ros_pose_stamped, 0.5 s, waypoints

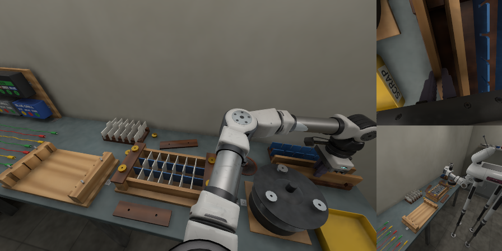R 666 -416 917, 0 0 -100, 100 -3 0, 11. Base. Camera 254 16 1410, 77 15 -63, 19 -98 0
pose: {position: {x: 0.6657, y: -0.4164, z: 0.9173}, orientation: {x: -0.716, y: -0.698, z: 0.002, w: 0.001}}
gripper: {position: 0.0112}
base: {forward: 0.0000, left: 0.0000, turn_left: 0.000}

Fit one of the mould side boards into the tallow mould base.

pose: {position: {x: 0.6659, y: -0.4069, z: 1.0013}, orientation: {x: -0.716, y: -0.698, z: 0.001, w: 0.001}}
gripper: {position: 0.0000}
base: {forward: 0.0000, left: 0.0002, turn_left: 0.000}
